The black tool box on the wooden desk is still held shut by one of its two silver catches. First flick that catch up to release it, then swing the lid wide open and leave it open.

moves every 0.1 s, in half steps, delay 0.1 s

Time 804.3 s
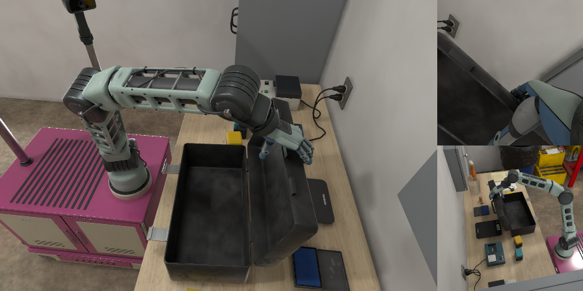C546 R543618357511599500599489496081t513490603i517590604m503590605r489590602l477587586e421606398

R493464505
R483436504500500497500
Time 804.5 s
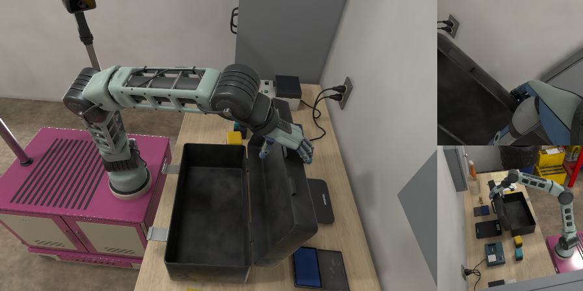C546 R542615357511599499599489496081t513490603i517589604m503590605r489590602l477587586e422606397

R473412503500500494500
R453404504499500489500e487490518
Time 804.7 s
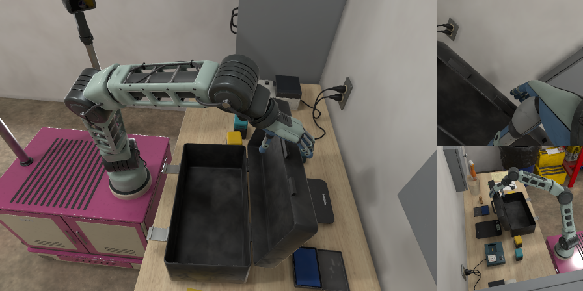C546 R540608357512599499599488495081t513490603i518589604m503590605r489590602l477587586e422606397

R438414507499500486500e464482535
R427430507499500483500e447474554
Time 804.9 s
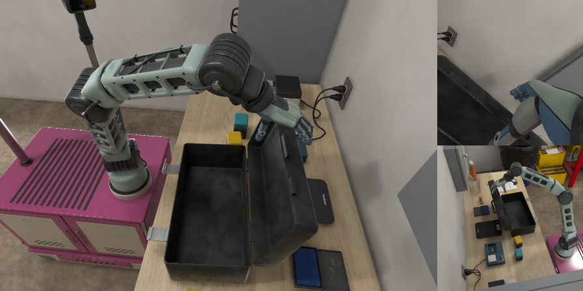C546 R535598357517599499598483495081t513490603i518589604m503590605r489590602l477587586e419604401

R422454506499500483500
R430470507499500483500
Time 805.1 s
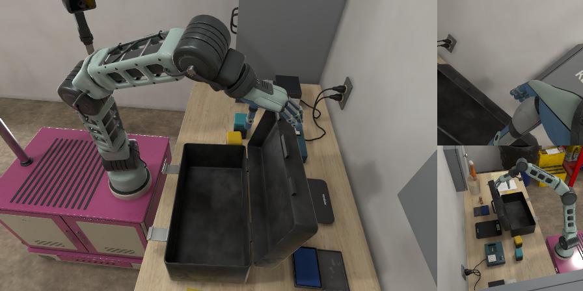C546 R527591358523597499597477496081t513490603i518589604m503590605r489590602l477587586e412601408

R444482506499500486500
R465490504
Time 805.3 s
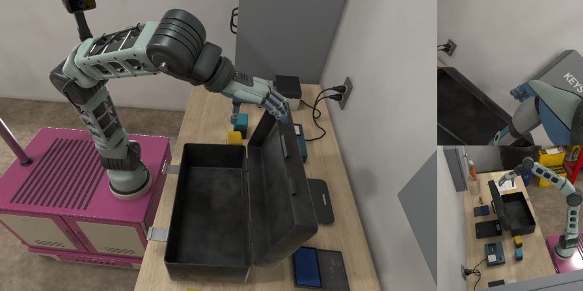C546 R520588358529596498595470496081t513490603i518589604m503590605r489590602l477587586e407599416

R485496502500500497500
hold
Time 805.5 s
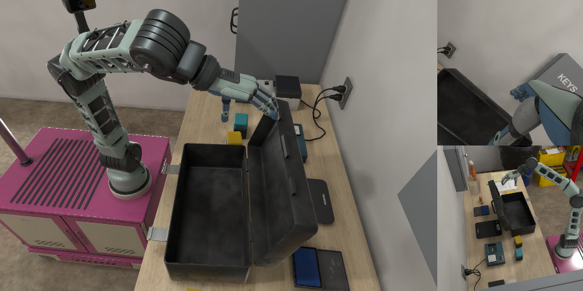C546 R517588358531595498595469496081t513490603i518589604m503590605r489590602l477587586e406598418

hold
hold
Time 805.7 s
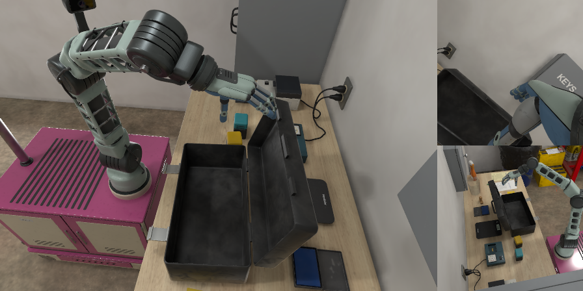C546 R517588358532595498595468496081t513490603i518589604m503590605r489590602l477587586e406598418

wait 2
R496498502
hold
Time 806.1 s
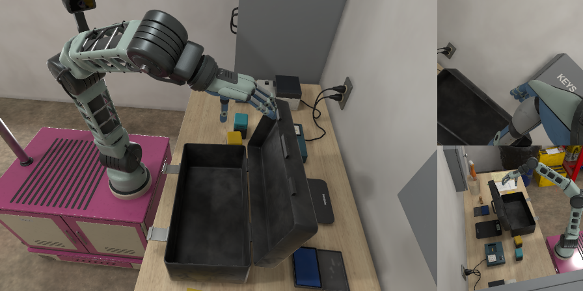C546 R517588358532595498595468496081t513490603i518589604m503590605r489590602l477587586e406598418

hold
hold
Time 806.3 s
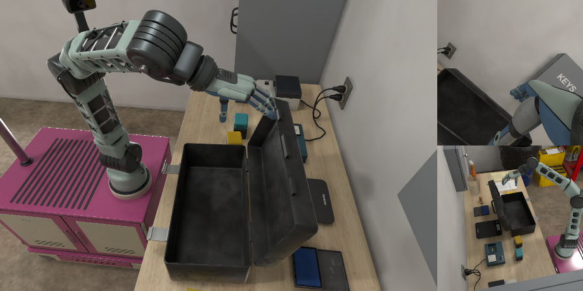C546 R517588358532595498595468496081t513490603i518589604m503590605r489590602l477587586e406598418

hold
hold
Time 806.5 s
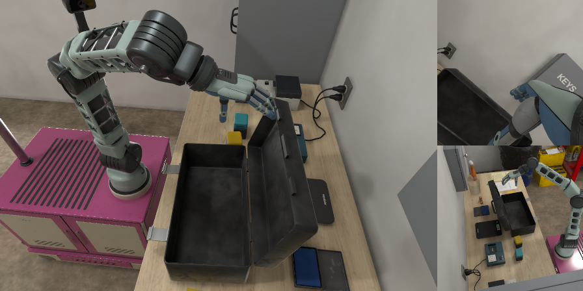C546 R517588358532595498595468496081t513490603i518589604m503590605r489590602l477587586e406598418

hold
hold
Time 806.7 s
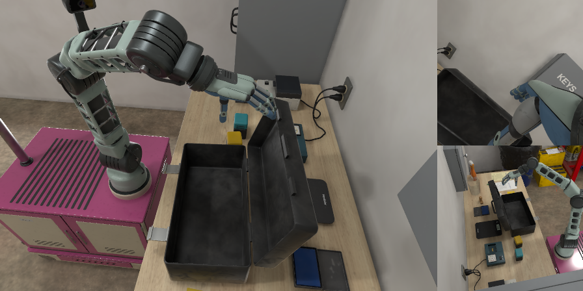C546 R517588358532595498595468496081t513490603i518589604m503590605r489590602l477587586e406598418

hold
hold
